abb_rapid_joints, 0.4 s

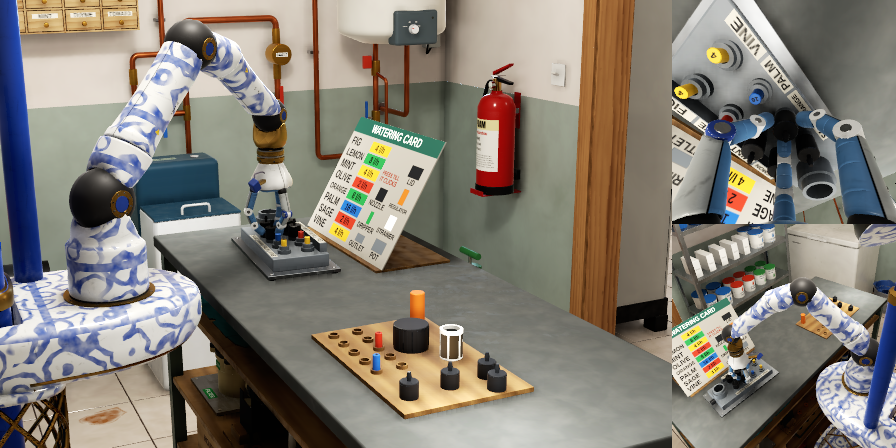R joints -27 37 10 91 -7 53 -66, 476 291 71, 0 0 -100, -29 96 1, 29, tips 0 -21 146, 21 12 146, -18 11 147. Torso joints 540. Base. Camera -233 -1672 620, 39 89 -25, 91 -41 -2
MoveAbsJ [-27.4,36.7,10.5,91.1,-7.4,52.9,-66.4], vmax, fine, tool0;
g_MoveTo 28.6;
Set_thumb [0.0,-21.4,146.4];
Set_index [21.0,12.1,146.3];
Set_middle [-18.2,10.8,146.8];
Set_torso [540.4];
Set_base [0.0,0.0,0.0];

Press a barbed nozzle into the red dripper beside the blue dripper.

MoveAbsJ [-24.4,31.4,11.2,93.7,-6.6,55.6,-69.5], vmax, fine, tool0;
g_MoveTo 49.1;
Set_thumb [0.0,-32.4,146.4];
Set_index [28.1,16.1,146.3];
Set_middle [-28.2,16.8,146.8];
Set_base [0.1,0.0,0.0];
